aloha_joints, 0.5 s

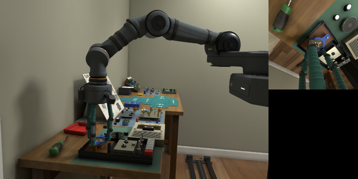R joints 35 -56 70 59 -16 59 6, 641 86 61, 1 0 -100, -1 -100 0, 69. Torso joints 837. Base. Camera 399 845 350, 14 -98 -13, -99 -15 3
[0.612, -0.985, 1.227, 1.034, -0.276, 1.022, 0.108, 0.54, 0.837, 0.000, 0.000, 0.000]

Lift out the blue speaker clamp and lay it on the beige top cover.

[0.876, -1.244, 1.021, 1.260, -0.266, 0.992, -0.270, 0.51, 0.844, 0.000, 0.000, 0.000]
